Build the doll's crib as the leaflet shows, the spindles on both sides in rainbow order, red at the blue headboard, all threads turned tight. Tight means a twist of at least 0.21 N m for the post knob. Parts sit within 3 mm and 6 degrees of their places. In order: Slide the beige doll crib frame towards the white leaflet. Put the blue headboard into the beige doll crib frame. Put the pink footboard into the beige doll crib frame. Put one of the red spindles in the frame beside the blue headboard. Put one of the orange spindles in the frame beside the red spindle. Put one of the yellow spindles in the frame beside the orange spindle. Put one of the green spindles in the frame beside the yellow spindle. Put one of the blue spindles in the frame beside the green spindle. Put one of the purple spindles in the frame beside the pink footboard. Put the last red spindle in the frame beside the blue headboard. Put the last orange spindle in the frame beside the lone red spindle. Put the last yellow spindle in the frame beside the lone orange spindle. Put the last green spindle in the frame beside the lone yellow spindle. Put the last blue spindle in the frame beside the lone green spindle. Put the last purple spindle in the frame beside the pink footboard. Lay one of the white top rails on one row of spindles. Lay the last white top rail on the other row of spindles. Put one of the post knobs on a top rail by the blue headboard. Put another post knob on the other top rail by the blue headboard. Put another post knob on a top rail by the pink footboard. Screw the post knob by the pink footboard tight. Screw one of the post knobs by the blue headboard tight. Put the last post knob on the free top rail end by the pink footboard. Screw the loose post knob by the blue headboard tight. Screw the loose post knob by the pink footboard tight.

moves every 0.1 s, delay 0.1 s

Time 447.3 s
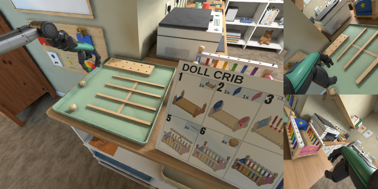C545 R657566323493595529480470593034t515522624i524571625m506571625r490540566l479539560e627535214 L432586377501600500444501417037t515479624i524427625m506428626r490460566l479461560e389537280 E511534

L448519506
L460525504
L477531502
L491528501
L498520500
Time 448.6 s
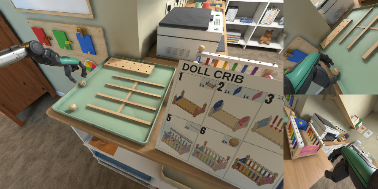C545 R657566322493596529480470593034t515522624i524571625m506571625r490540566l479539560e627535214 L418601378500600500445500417037t515479624i524427625m506428626r490460566l479461560e388541278 E511534

L503509505500498500500
L502513504
L500513502500499500500
L500512500
L500510500
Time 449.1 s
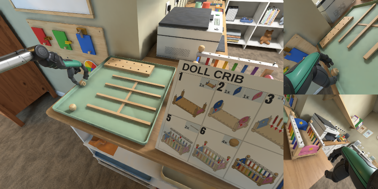C545 R657566322493596529480470593034t515522624i524571625m506571625r490540566l479539560e627535214 L419607380500600500446500416037t515479624i524427625m506428626r490460566l479461560e389543280 E511534

L500509499
L500507500
L500504500
L500502500
hold
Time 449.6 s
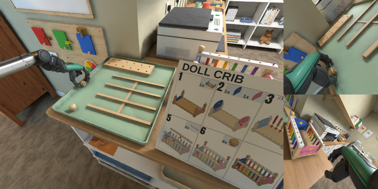C545 R657566322493596529480470593034t515522624i524571625m506571625r490540566l479539560e627535214 L419610380500600500446500416037t515479624i524427625m506428626r490460566l479461560e390544280 E511534

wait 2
Lt500495500i500505500m500505500
L499500499
Lt500495500i500505500m500505500
Lt500496500i500505500m500504500
Lt500499500i500501500m500501500
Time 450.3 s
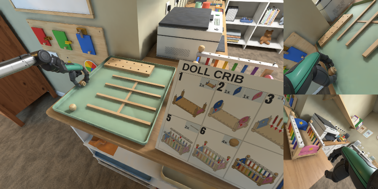C545 R657566322493596529480470593034t515522624i524571625m506571625r490540566l479539560e627535214 L419610380500600500446500416026t515474624i524433625m506433626r490460566l479461560e389544280 E511534

Lt500495499i499502500m500503499r500500499l500500499
Lt500491498i499503499m500505498r500500497l500500497
Lt500491498l501500497
Lt500491498i500504499m500507498r500500497
Lr500500497l501499498
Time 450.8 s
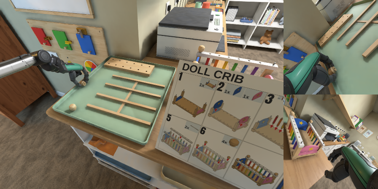C545 R657566322493596529480470593034t515522624i524571625m506571625r490540566l479539560e627535214 L419610380500600500446500416022t516472624i523436625m506434625r490460563l479460557e389544280 E511534

Ll500500498
Lr500500497l500500498
Ll500500498
Lr500499497l500499498
hold
Ll500499498
Lr499499499
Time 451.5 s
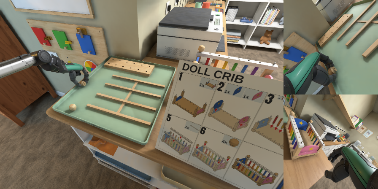C545 R657566322493596529480470593034t515522624i524571625m506571625r490540566l479539560e627535214 L419610380500600500446500416022t516472624i524436625m506435625r490459557l478459552e390544280 E511534

hold
L501498499
L502497499m500505498r500499499l500499499
L504495498501498503500
L507495497503496506500
L512495495506494510500
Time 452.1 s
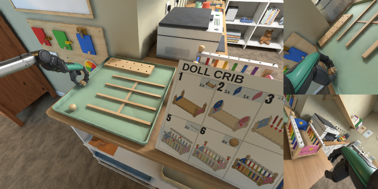C545 R657566322493596529480470593034t515522624i524571625m506571625r490540566l479539560e627535214 L420609379496600502449500414022t516472624i524436625m506435625r490458556l478458551e388543279 E511534

L515497494507493513500e495489495
L518498493508492515500
L518499494508492516500
L517501494508493517500
L515502495507493518500
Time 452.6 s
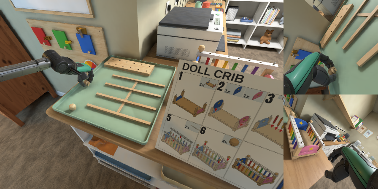C546 R657566322493596529480470593034t515522624i524571625m506571625r490540566l479539560e627535214 L427608376470595513460500408022t516472624i524436625m507435625r490458556l478458551e388540279 E511534

L513503495506494517500
L510503497506496515500
L507503498505497511500
L505502499503498508500
hold
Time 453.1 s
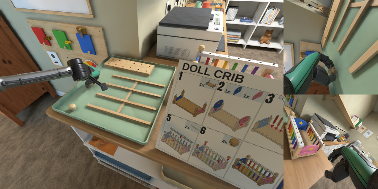C546 R657566322493596529480470593034t515522624i524571625m506571625r490540566l479539560e627535214 L431609375448584518467500405022t516472624i524436625m506435625r490458556l478458551e392542284 E511534

L500501499500500502500
hold
hold
hold
L500501500
L500502500
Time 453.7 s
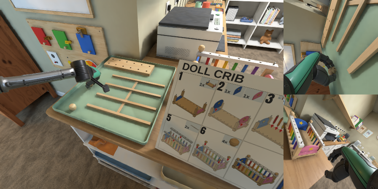C545 R657566322493596529480470593034t515522624i524571625m506571625r490540566l479539560e627535214 L431609375447583518467500405022t516472624i524436625m507435625r490458556l478458551e393542284 E511534

L500502500
L500502500
hold
hold
hold
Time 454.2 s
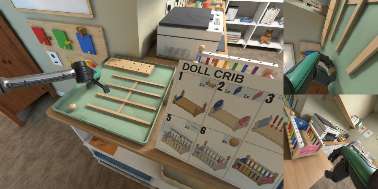C546 R657566322493596529480470593034t515522624i524571625m506571625r490540566l479539560e627535214 L431610375447583518467500405022t516472624i524436625m507435625r490458556l478458551e393542284 E511534

Lt500493498i500502499m500504498r500499500
Lt500498500i500501500m500502500
L500500500t500501500i500499500m500499500r500501500
Lt500501500i500499500m500499500r500501500
Lt500502500i500498500m500498500
Lt500502500i500497500m500498500
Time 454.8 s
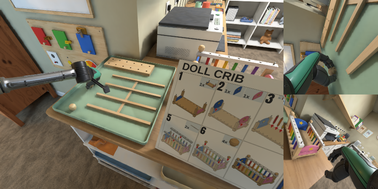C545 R657566322493596529480470593034t515522624i524571625m506571625r490540566l479539560e627535214 L431610375447583518467500405025t515474625i524435625m507433626r490458556l478458551e393542284 E511534

Lt500505500i500494500m500494500r500500501l500501501
Li500494500r500502503l501503503
Lr500501506l500501503
Ll501501505
Lr500500503
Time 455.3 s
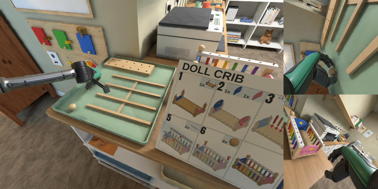C545 R657566322493596529480470593034t515522624i524571625m506571625r490540566l479539560e627535214 L431610375447583518467500405036t515479625i524428625m507427626r490460562l478460555e393542284 E511534

Lr500500502l500500503
Lr500500502l500500502
Lr500500502
L499499500500500499500r500500502l500500501
L498498500498500493500r500500502l500500501
L497497501496499487500
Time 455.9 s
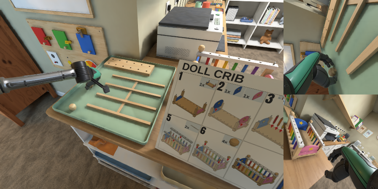C546 R657566322493596529480470593034t515522624i524571625m506571625r490540566l479539560e627535214 L431610375450585517467500406037t515479625i524428625m507427626r490460565l478460559e392542284 E511534

L496497501495498483500l501501501
L496497501494498482500
L495497501494498482500
L496497502495499482500
L496498501495499483500
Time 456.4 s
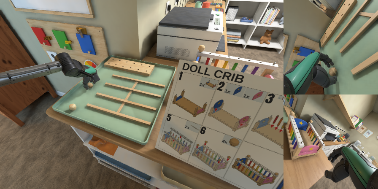C546 R657566322493595529480470593034t515522624i524571625m506571625r490540566l479539560e627535214 L430609375477597507470500405037t515479625i524428625m507427626r490460566l479461560e389541280 E511534

L496499501495499483500
L495499501495498482500e497497497
L495500501495498482500
L495499501495498482500
L496501501495498482500
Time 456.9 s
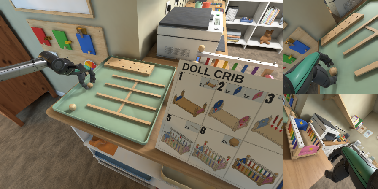C545 R657566322493595529480470593034t515522624i524571625m506571625r490540566l479539560e627535214 L429609375507600498473500404037t515479625i524428625m507427626r490460566l479461560e387541278 E511534

L495500501495498482500
L496501501495499482500
L496501500495499482500
L496502500495498482500
L496502500496498482500
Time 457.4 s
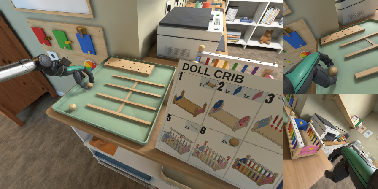C545 R657566322493596529480470593034t515522624i524571625m506571625r490540566l479539560e627535214 L428609376540591490476500403037t515479625i524428625m507427626r490460566l479461560e388545278 E511534

L497502500496498484500
L498501500497499489500
hold
hold
L500499500
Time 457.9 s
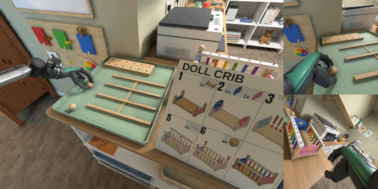C545 R657566322493595529480470593034t515522624i524571625m506571625r490540566l479539560e627535214 L428609376552585487477500403037t515479625i524428625m507427626r490460566l479461560e389548278 E511534

hold
hold
L501501500500500499500
L502502499500500498500
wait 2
L500500500
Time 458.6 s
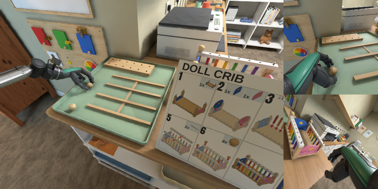C545 R657566322493596529480470593034t515522624i524571625m506571625r490540566l479539560e627535214 L429610376553584487477500403037t515479625i524428625m507427625r490460566l479461560e389549278 E511534

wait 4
L501500499
hold
hold
Lm499500500
hold
hold
Lt500494500i500504501m500505500
hold
Lt500495500i500505500m500506500
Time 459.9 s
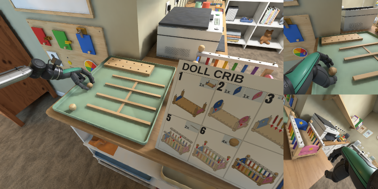C545 R657566322493595529480470593034t515522624i524571625m506571625r490540566l479539560e627535214 L429610375553584487477500403032t515476625i524430626m506428626r490460566l479461560e389549278 E511534

Lt500496500i500505500m500506500
Lt500498499i500503499m500502499
Lt500493498i499504499m500503498r500500498l500500498
Lt500492498i499505499m500502499r500500497
Lt500496499i499504499m500501500r500500497l501500497
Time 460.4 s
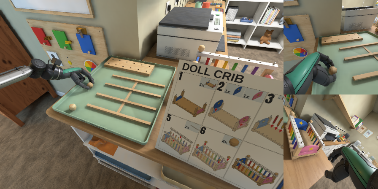C545 R657566322493596529480470593034t515522624i524571625m506571625r490540566l479539560e627535214 L429610375553584487477500403023t515472624i524434626m506434625r490460565l479461559e389549278 E511534

Lt501496499m500501500r500500497
Lt501495499m500502499r500500497l501500497
Lr500500497
Lr500500497l500500498
hold
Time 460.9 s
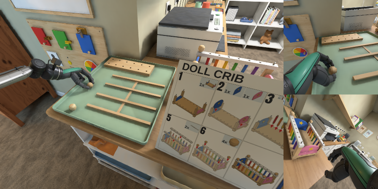C545 R657566322493595529480470593034t515522624i524571625m506571625r490540566l479539560e627535214 L429610375553584487477500403023t515472624i524434625m506434624r491460559l479461554e389549278 E511534

hold
L500498500r499499499l500499499
L500495500501500502500
L501493500502500506500
L502493500502500510500m500501500r500499499l500499499
L503494500503500514500
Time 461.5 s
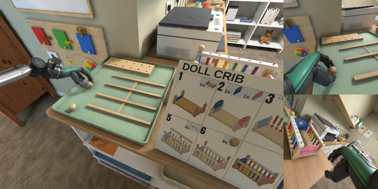C545 R657566322493596529480470593034t515522624i524571625m506571625r490540566l479539560e627535214 L429609375549587488477500403023t515472624i524434625m506434624r490459558l479460553e388546277 E511534

L503496499504500517500
L504496499505500519500
L504497499505500520500i500504499r500499500e498487499
L504498499505500520500t501493499i500505499m500502499r500499499e500488502
L505499499504500519500t501492498m500503499l500499499
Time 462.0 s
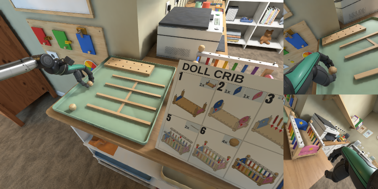C545 R657566322493596529480470593034t515522624i524571625m506571625r490540566l479539560e627535214 L429608375520598495477500403023t515472624i524434625m506434625r490458558l478459552e387541277 E511534

L505499499504500519500i499506499r500499499
L505499499505501520500t501493498m500502499r500499499
L504499499505501520500t501496499i499504499m500501500
L504500499504500520500
L504501499504500520500t501495499
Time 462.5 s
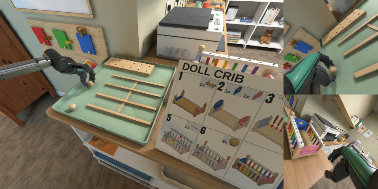C545 R657566322493596529480470593034t515522624i524571625m506571625r490540566l479539560e627535214 L430608375486599503476500403023t515472624i524434626m506434625r490457556l478458551e389539280 E511534

L504501499505500520500t501494499r500500501l501501501
L504501499505500519500
L504501499505500519500
L504501499504500516500e511499511
L503502499503500513500
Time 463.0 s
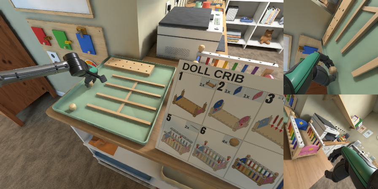C545 R657566322493596529480470593034t515522624i524571625m506571625r490540566l479539560e627535214 L430608375455588511477500403023t515471624i524434626m506434625r490457557l479459552e393540285 E511534

L501501500502500509500
L501503499501500506500
hold
L500500499500500501500
hold
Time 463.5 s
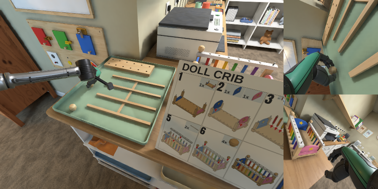C545 R657566322493596529480470593034t515522624i524571625m506571625r490540566l479539560e627535214 L431609375445582513477500403023t515471624i524434626m506434625r490457557l479459552e395540287 E511534

hold
L500500500
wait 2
L499500500499500496500
L499501500498500493500
L498502500498500492500
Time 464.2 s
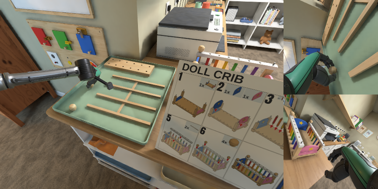C545 R657566322493595529480470593034t515522624i524571625m506571625r490540566l479539560e627535214 L431609375448585512477500403023t515471624i524434626m506434625r490457557l479459552e395540286 E511534

L498502500499500494500
hold
L500500500500500498500
hold
Lt502495499m500502499
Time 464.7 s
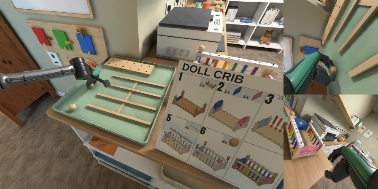C545 R657566322493596529480470593034t515522624i524571625m506571625r490540566l479539560e627535214 L431610375454588511477500403023t515471624i524434626m506434625r490457557l479459552e393540285 E511534

hold
hold
Lt500498500i500502500m500501500
Lt499500500i500501500m500499500
Lt499501500i500499500
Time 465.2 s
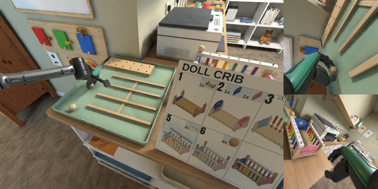C545 R657566322493596529480470593034t515522624i524571625m506571625r490540566l479539560e627535214 L431610375454588511477500403024t516473625i524434626m506434625r490457557l479459552e393540285 E511534

Lt500501500i500498500m500498500
Lt500502500i500497500m500497501
Lt500503500i500497500m500497501
Lt500505500i500495500m500495500r500502503l500501502
Lr500501503
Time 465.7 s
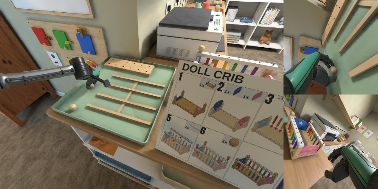C545 R657566322493596529480470593034t515522624i524571625m506571625r490540566l479539560e627535214 L431610375454588511477500403032t515476625i524429626m506430625r490458558l479459553e393540285 E511534

Lt500503500r500503504l500501505
Lr500502504
Ll500501504
Lr500500502l500500502
Lr500500502
Ll501500501
L499500500499500497500
